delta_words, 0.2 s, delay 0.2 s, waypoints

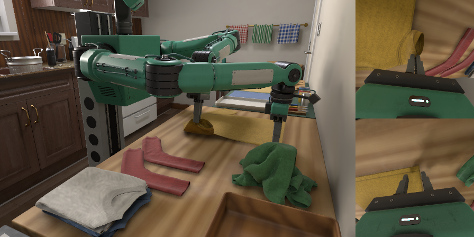R 325 316 751, 0 100 0, -44 0 -90, 36. L 68 286 847, -10 97 -21, -41 -24 -88, 3. Base. Camera 352, 0 32 95, 100 1 0

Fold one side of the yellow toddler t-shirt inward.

R left 1 down 9 away 1 tipaway 0 L right 0 tipaway 0 close 2 B500501500
